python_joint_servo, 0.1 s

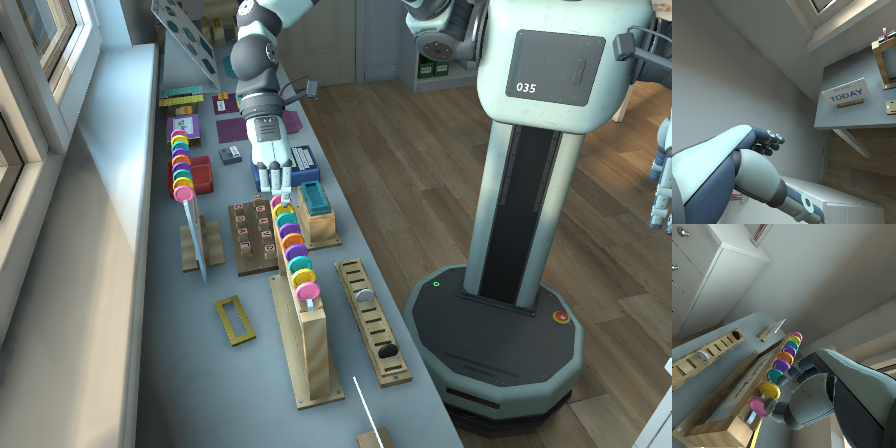R joints 143 15 -32 91 -49 -22 -38, 544 -334 959, 5 2 -100, 81 58 5, 11, tips 12 23 103, 13 58 105, 5 37 62, -9 34 55. L joints 152 20 45 98 52 -18 -15, 543 138 1073, 0 0 -100, -100 0 0, 81, tips 13 10 103, 18 -89 104, 3 -89 105, -11 -90 102. Torso joints 646. Base. Camera 1090 1 1395, -72 -33 -62, -39 92 -3
right.servo_j([2.496, 0.270, -0.554, 1.589, -0.853, -0.377, -0.671])
right.gripper.move(0.011)
right.move_thumb(0.012, 0.023, 0.103)
right.move_index(0.013, 0.058, 0.105)
right.move_middle(0.005, 0.037, 0.062)
right.move_ring(-0.009, 0.034, 0.055)
left.servo_j([2.645, 0.347, 0.793, 1.705, 0.907, -0.320, -0.264])
left.gripper.move(0.081)
left.move_thumb(0.013, 0.010, 0.103)
left.move_index(0.018, -0.089, 0.104)
left.move_middle(0.003, -0.089, 0.105)
left.move_ring(-0.011, -0.090, 0.102)
torso.move(0.646)
base.move(0.000, 0.000, 0.000)

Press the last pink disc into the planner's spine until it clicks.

right.servo_j([2.478, 0.280, -0.549, 1.584, -0.851, -0.371, -0.674])
right.gripper.move(0.016)
right.move_thumb(0.012, 0.019, 0.105)
left.servo_j([2.641, 0.341, 0.792, 1.694, 0.906, -0.325, -0.268])
